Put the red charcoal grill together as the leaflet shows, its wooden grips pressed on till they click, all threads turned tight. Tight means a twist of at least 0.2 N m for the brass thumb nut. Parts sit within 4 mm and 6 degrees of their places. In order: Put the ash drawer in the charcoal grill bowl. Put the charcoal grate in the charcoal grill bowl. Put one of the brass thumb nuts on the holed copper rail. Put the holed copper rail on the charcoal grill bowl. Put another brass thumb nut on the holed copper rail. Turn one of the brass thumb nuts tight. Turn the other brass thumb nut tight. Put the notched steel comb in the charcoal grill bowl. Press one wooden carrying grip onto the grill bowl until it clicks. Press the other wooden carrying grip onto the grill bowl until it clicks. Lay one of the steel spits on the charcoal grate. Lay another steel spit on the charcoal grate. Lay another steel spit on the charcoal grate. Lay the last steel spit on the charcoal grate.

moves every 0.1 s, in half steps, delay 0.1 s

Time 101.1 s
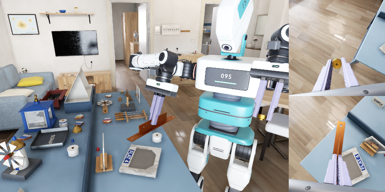C520 R507589422477594475426500568003e489542504 L588566381470589466425500567026e675538387

R542408532499466498500 L500500500
R532424527500472500500 L500500500
R524446519500480500500
R513472509500490500500
hold
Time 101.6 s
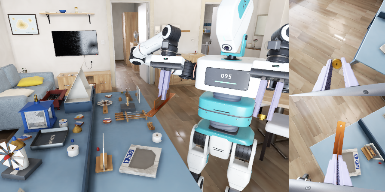C520 R516567430485594469410500543003e490534509 L588567381470589466425500567026e675538387

hold
hold
B498500501
B495500503
B491500506
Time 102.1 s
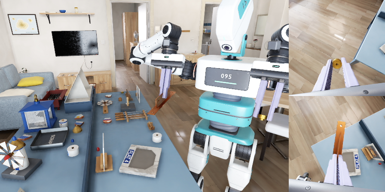C520 R517567430486594469410500543003e491534509 L589567382470589466425500566026e676538388

B487500508
B483500511
B480500513
B476500515
B473499517
